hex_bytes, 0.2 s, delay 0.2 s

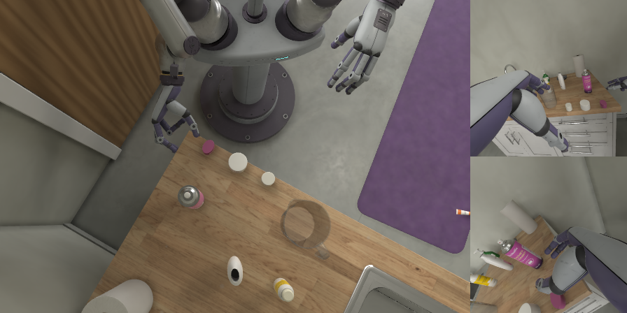R -136 942 218, 55 36 -75, -83 25 -49, 56, tips 16 15 137, 26 88 138, 6 88 138, -11 31 88. L 235 763 357, -40 88 -26, 12 33 94, 106, tips 17 12 136, 28 -115 137, 5 -116 138, -18 -116 134. Camera 1054, 0 98 18, 100 0 0

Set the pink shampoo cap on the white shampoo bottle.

74277F8556697427AC7768008008008008008008008008008008008008007FF800800800800000800800800800800800800800800800800800
